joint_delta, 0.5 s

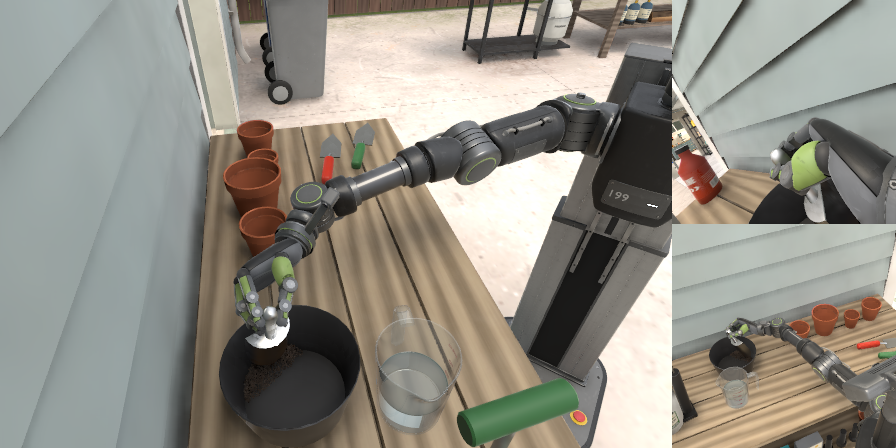R joints 96 29 -20 17 104 -46 -23, 739 -377 1078, 61 72 -32, 78 -61 14, 13, tips 17 34 113, 25 64 113, 7 62 114, -11 60 111, -28 61 99. Torso joints 770. Camera 986 -88 1558, -62 -44 -65, -57 82 -2

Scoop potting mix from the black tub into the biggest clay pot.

R504499500505500500497488t503531485i498484495m499493497r500491497l500500500
